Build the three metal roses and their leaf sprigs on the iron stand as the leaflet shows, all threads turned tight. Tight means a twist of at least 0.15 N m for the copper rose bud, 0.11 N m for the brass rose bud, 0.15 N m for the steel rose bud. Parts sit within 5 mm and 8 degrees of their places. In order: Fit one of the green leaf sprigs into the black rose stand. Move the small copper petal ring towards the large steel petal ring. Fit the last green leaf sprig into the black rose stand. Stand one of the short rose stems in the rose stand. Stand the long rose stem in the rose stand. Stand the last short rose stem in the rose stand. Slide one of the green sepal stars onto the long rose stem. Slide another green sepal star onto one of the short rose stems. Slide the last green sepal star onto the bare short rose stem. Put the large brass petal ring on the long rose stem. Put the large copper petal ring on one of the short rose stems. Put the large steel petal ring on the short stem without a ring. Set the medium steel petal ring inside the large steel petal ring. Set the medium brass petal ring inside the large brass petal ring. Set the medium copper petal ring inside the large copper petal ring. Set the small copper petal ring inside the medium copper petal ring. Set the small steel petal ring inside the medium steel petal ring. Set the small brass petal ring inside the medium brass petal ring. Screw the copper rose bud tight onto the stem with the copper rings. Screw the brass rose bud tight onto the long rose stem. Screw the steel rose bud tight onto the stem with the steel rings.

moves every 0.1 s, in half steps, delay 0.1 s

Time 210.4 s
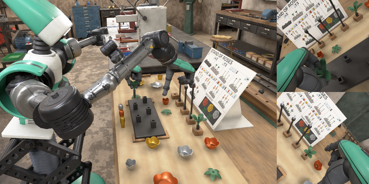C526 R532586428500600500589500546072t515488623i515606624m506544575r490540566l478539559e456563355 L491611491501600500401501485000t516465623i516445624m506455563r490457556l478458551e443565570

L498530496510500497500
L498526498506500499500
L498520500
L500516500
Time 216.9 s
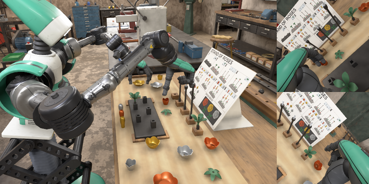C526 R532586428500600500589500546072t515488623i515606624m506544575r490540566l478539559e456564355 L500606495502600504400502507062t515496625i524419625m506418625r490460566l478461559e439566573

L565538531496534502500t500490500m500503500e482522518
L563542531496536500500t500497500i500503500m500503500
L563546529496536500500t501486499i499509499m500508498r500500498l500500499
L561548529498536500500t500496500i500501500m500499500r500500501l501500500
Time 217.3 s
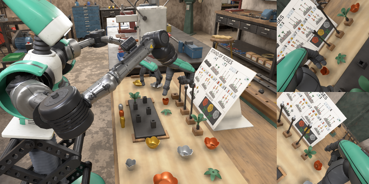C526 R532586428500600500589500546072t515488623i515606624m506544575r490540566l478539559e456564355 L514613501502600502405501531049t515488624i524423625m506424625r490460566l478461559e437571576

L561548529498534502500t500492500i500502500m500501500r499500500
L555544526498532502500t499503500i500496500m500496501r500500501l500500501
L552540524498530500500i500497500
L542532519498526500500t500503500
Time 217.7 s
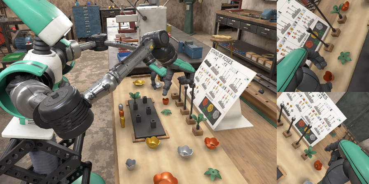C526 R532586428500600500589500546072t515488623i515606624m506544575r490540566l478539559e456564355 L526623507501600500415501553042t515482624i524425625m506424625r490460566l479461559e440576573

L531526513498520500500
L517514508
L506504503
hold
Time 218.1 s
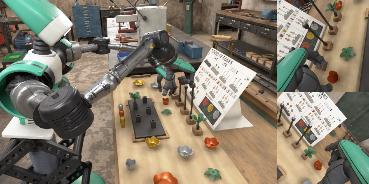C526 R532586428500600500589500546072t515488623i515606624m506544575r490540566l478539559e456564355 L531627510501600499422501562046t515483624i524423625m506423625r490460566l478461560e442578571

hold
L498514500500508500500
L498526500500514500500
L500534500500512500500e504508496
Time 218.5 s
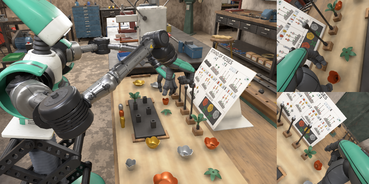C526 R532586428500600500589500546072t515488623i515606624m506544575r490540566l478539559e456564355 L531629510501600499424501565046t515483624i524423625m506423625r490460566l478461560e443580571

L500532498
L498530500
L498526500
L500522500
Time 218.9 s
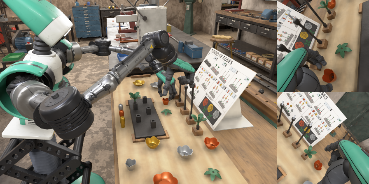C526 R532586428500600500589500546072t515488623i515606624m506544575r490540566l478539559e457564355 L531636509501600499426501568046t515483624i524423625m506423625r490460566l478461560e443581571

L500516500
L500508500
hold
hold
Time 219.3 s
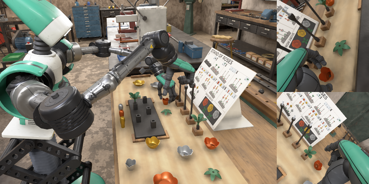C526 R532586428500600500589500546072t515488623i515606624m506544575r490540566l478539559e457564355 L531639509501600499426501568046t515483624i524423625m506423625r490460566l478461560e443582571

Lt500497500i500502500m500503500
Lt500494500i500505500m500505500
Lm500505500
Lt500496500i500505500m500505500
Lt500496500i500505500m500505500
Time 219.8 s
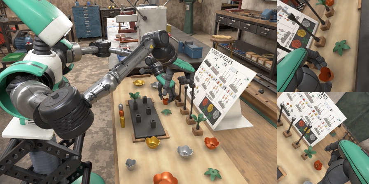C526 R532586428500600500589500546072t515488623i515606624m506544575r490540566l478539559e457564355 L531639509501600499426501568035t515478624i524428625m506429625r490460566l478461560e443582571

Lt500499500i500501500m500501500
Lt500496499i500501499m500501499r500500499l501500499
Lt500495499m500502499r500500497l501500497
Lt500495499i500503500m500503499
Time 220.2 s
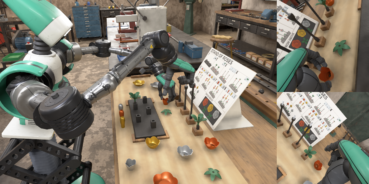C526 R532586428500600500589500546072t515488623i515606624m506544575r490540566l478539559e457564355 L531639509501600499426501568032t515476624i524429625m506430625r490460565l479461558e443582571

Lr500500497l500500497
Lr500500497
L500488500t500495499r500500497l500499498
L498476502r500499498
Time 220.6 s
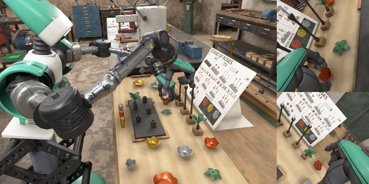C526 R532586428500600500589500546072t515488623i515606624m506544575r490540566l478539559e457564355 L531638509501600499426501568031t515476624i524430625m506431625r490460561l479460555e443582571

L497466512500498500500
L493464523500496500500
L489466541500494500500
L484472553500494500500
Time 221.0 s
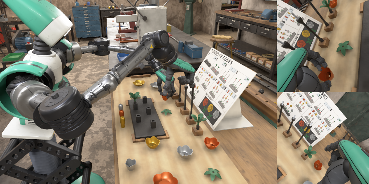C526 R532586428500600500589500546072t515488623i515606624m506544575r490540566l478539559e457564355 L530631514501600500425501566031t515476624i524430625m506430625r490459560l479460554e440580574

L481480566500494500500
L478486572500494502500e456490531
L480494570500494502500
L483498563500494500500
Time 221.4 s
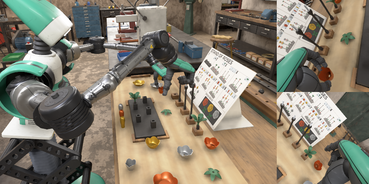C526 R532586428500600500589500546072t515488623i515606624m506544575r490540566l478539559e456563355 L526628528501600499422501562031t515476624i524430625m506430625r490459560l479460554e432578580

L487514549
L490526533500496500500
L494534517
L497534508
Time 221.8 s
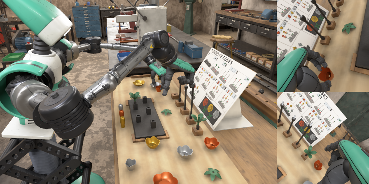C526 R532586428500600500589500546072t515488623i515606624m506544575r490540566l478539559e456564355 L524633536501600499420501560031t515476624i524430625m506430625r490459560l479460554e427580582

L500528500
L500520498
L500514500t501495499i499504499r499499499l500500499
L500512500
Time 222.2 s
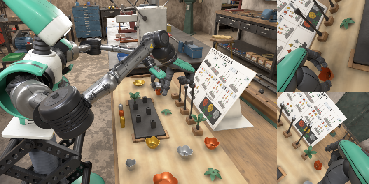C526 R532586428500600500589500546072t515488623i515606624m506544575r490540566l478539559e456564355 L524638536501600499420501560031t515476624i524430625m506430625r490459560l479460554e427582582

L500506500
hold
hold
R511516507500504500500t500505501i500495501 Lt500497500i500501500m500501500
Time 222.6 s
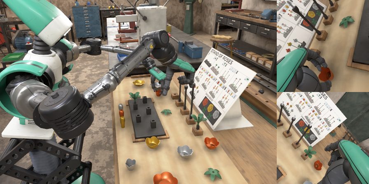C526 R532586428500600500589500546072t515488623i515606624m506544575r490540566l478539559e456564355 L524639536501600499420501560031t515476624i524430625m506431625r490458559l478460554e427582582

R527534515500510500500t500511502i500489502 Lt499500500i500501500m500501500
R540550521500514500500t500512501i500488501 Lt500501500i500499500m500499500
R546558523500518500500t500512500i500487500 L500498500t500502500i500498500m500498500
R551564526500520500500t500510500i500489500 L500484500t500502500i500497500m500497500
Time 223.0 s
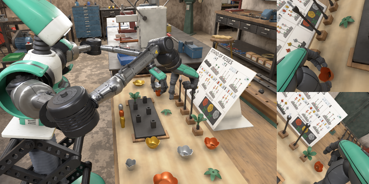C526 R539595431500600500593500538051t515502625i515591625m506544575r490540566l478539559e461566360 L524639536501600500420501560034t515478624i524429625m506430625r490458559l478460554e427582582

R555568530500522498500t500510500i500495500 L500466502t500503500i500497500m500497500
R553568528498522498500t500505500i500495500 L501450506500496500500i500497500m500497500
R549564528498520498500t500503500 L502440514500490500500m500497500r500500502l500500502e493474505
R544556523500518498500t500502500i500496500r500501499 L509428529500484500500t500501500i500498500r500501504l500500503
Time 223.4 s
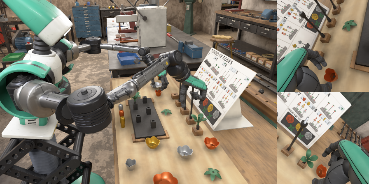C526 R550609437500600499597501524039t515510625i515583625m506544575r490540566l478539559e468569369 L524630537501600499418501557040t515481624i524425625m506426625r490458560l478460554e427579583

R538548520500516498500t500511499i500489499m500500497r500501498l501501498 L512422542500480500500t500501500r500501505l500500503
R530538515500512498500t500499500i500499500m500500499r500501500l501500500 L515418550500480500500r500502503
R523528513500508500500t500498500i500504500m500500501r500500501 L514418552500480500500r500500502l500500502
R513516508500506500500 L514422552500478502500t500501500r500500502
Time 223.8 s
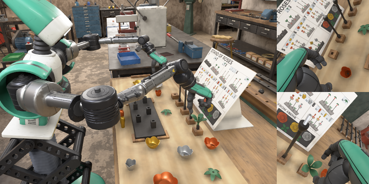C526 R557618441500600499599501515034t515513625i515580625m506544574r490541566l479539559e472572376 L527613547502600499411502545042t515481624i524424625m506425625r490460564l478460557e425574583

Ri500502500 L513428550500480502500l501500501
L513436544500482500500
L510446537502486500500l501501501
L509456529502488500500e502480496
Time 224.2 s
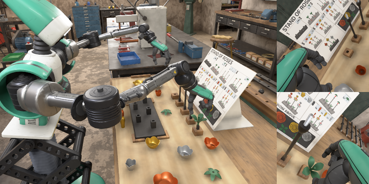C526 R557619441500600499599500514036t515512625i515582625m506544575r490540566l479539559e473573377 L529600556501600499406501533043t515482624i524424625m506425625r490460566l479460559e426571583

Re498492498 L508466523500490500500
L505480513
hold
hold
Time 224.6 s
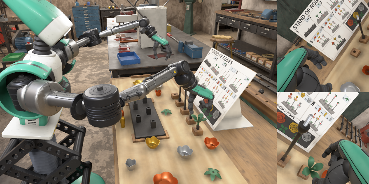C526 R558618441500600499599500514036t515512625i515582625m506544575r490540566l479539559e473572377 L530595559501600499404501529043t515482624i524424625m506425625r490460566l479461559e427568582

hold
R498512502
R498524502
R498534502
R500536500
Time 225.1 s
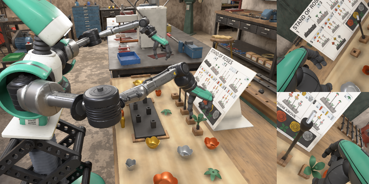C526 R557622442500600499599500514036t515512625i515582625m506544575r490540566l479539559e473573377 L530596559501600499404501529043t515482624i524424625m506425625r490460566l479461559e427568582

R500536500
R500532500
R500526500
R498524500
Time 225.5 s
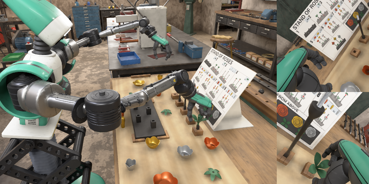C526 R557629442500600499599500514036t515512625i515582625m506544575r490540566l479539559e473576377 L530596559501600499404501529043t515482624i524424625m506425625r490460566l479461559e427568582

R498518500
R500514500
R500508500
hold
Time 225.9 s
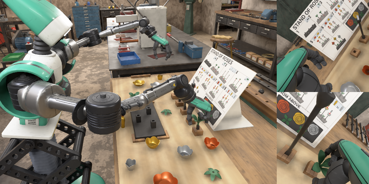C526 R557633442500600499599500514036t515512625i515582625m506544575r490540566l479539559e473578377 L530596559501600499404501529043t515482624i524424625m506425625r490460566l479461559e427568582

hold
hold
Rt500503500i500497500
Rt500505500i500495500
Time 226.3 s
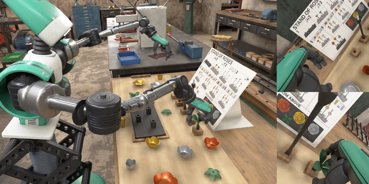C526 R557633442500600499599500514035t515512625i515581625m506544575r490540566l479539559e473578377 L530596559501600499404501529043t515482624i524424625m506425625r490460566l479461559e427568582

Rt500505500i500495500
Rt500504500i500495500
Rt500504500i500495500
Rt500504500i500495500
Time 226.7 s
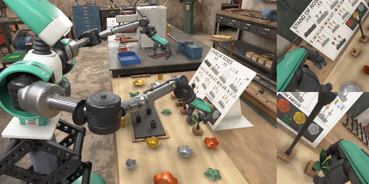C526 R557633442500600499599500514026t515518625i515574625m506544575r490540566l479539559e473578377 L530596559501600499404501529043t515482624i524424625m506425625r490460566l479461559e427568582

Rt500504500i500495500
Rt500504500i500496500
Rt500505500i500496500
Rt500505500i500496500
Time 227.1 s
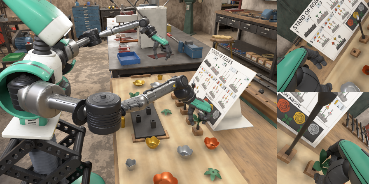C526 R557633442500600499599500514019t516523625i516569625m506544575r490540566l479539559e473578377 L530596559501600499404501529043t515482624i524424625m506425625r490460566l479461559e427568582

Rt499505500i499495500
Rt500505500i500495500
Rt500505500i500495500
Rt500505500i501495500
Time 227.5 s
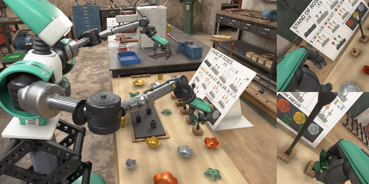C526 R557633442500600499599500514009t515529625i515563626m506544575r490540566l479539559e473578377 L530596559501600499404501529043t515482624i524424625m506425625r490460566l479461559e427568582

Rt500505500i501495500
Rt500505500i501495500
Rt500503499i500497499m500500499
Rt500506498i501493498m500500498r500500498l500500499
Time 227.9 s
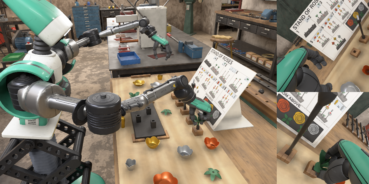C526 R557633442500600499599500514005t516533625i516559626m506544574r490540566l479539559e473578377 L530596559501600499404501529043t515482624i524424625m506425625r490460566l479461559e427568582

Rt500511496i501490496m500500497r500500497l500500497
Rt500511496i501490496m500500497r500500497
Ri501492497m500500497r500500497l501500497
Rm500500497r500500497
R498496500t500508498i501494498m500500497r500500497l501501498
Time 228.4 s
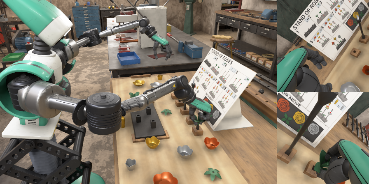C526 R557633442500600499599500514000t516535623i516556624m506545571r490540562l479539556e473578377 L530596559501600499404501529043t515482624i524424625m506425625r490460566l479461559e427568582

R498486500m500500497r500500497l500500498
R498474500
R498462502m500500497r500501497l500500498
R496456502
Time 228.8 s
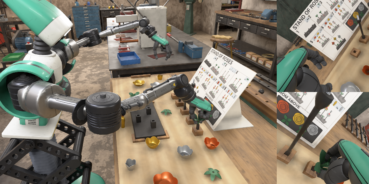C526 R557630442500600499599500514001t515535623i516556624m506545568r491540559l479539553e473576377 L530596559501600499404501529043t515482624i524424625m506425625r490460566l479461559e427568582

R483458506e495478491
R465464510500498500500t501509497m500500497r499501499l500501499e492478483
R448472516e487484476
R438476519e487490476
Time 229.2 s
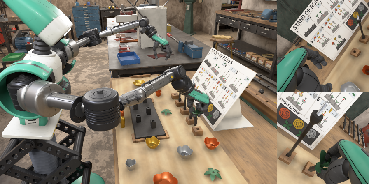C526 R552622443501600500599500514000t515536623i516556624m506546565r490541557l479540552e471573374 L530596559501600499404501529043t515482624i524424625m506425625r490460566l479461559e427568582

R427476524m500499498r500501499l500501499e485488476
R417480525502500502500e486490478
R408480528e486490478
R402482531500498502500e488492481
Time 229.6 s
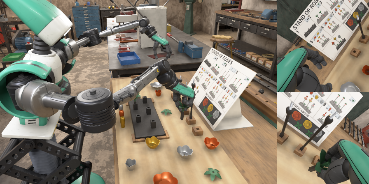C526 R537618448501600500599499514000t515536623i516556624m506545563r490542556l478541551e468571369 L530596559501600499404501529043t515482624i524424625m506425625r490460566l479461559e427568582

R398482533500498502500e490488485
R396482533
R396484531500498502500
R400486531
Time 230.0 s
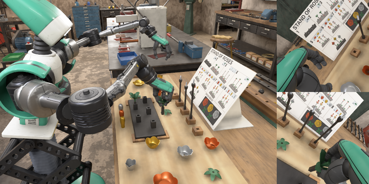C526 R516614454501600501599499515000t515536623i516556624m506545563r490542556l478541551e467569367 L530595559501600499404501529043t515482624i524424625m506425625r490460566l479461559e427568582

R412488529
R425488526e507484511
R439492519
R452494515
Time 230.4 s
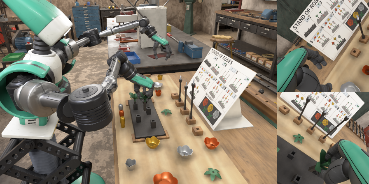C526 R499612459501600501599499516000t515536623i516556624m506545563r490542556l478541551e468566369 L530596559501600499404501529043t515482624i524424625m506425625r490460566l479461559e427568582

R473496509
hold
R500498500502498502500t501507498i501493498r500501500l500501500
hold
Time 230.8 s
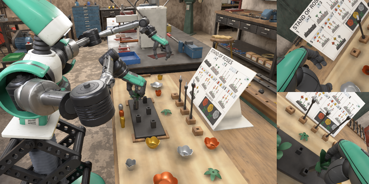C526 R494611461500600501599500516000t516536623i516556624m506545563r490542556l478541551e468566370 L530596559501600499404501529043t515482624i524424625m506425625r490460566l479461559e427568582

hold
R498512502492504495500
R498524502487508491500
R498530504489506493500
